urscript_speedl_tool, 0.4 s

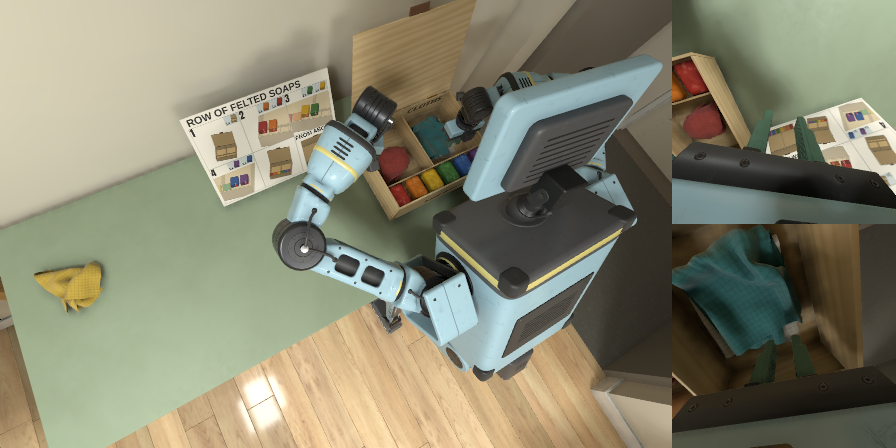R 497 979 614, 11 99 3, 92 -11 37, 22. L 107 787 408, -14 98 -10, -99 -14 2, 32. Base. Camera 1868, 10 95 30, 99 -10 0

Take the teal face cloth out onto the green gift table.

speedl(in_tool([-0.007, -0.005, 0.003, 0.01, 0.00, 0.01]), a=5) # right
rq_move(203) # right
speedl(in_tool([0.000, 0.000, 0.000, 0.00, 0.00, 0.00]), a=5) # left
rq_move(182) # left
set_base([0.000, 0.000, 0.000])
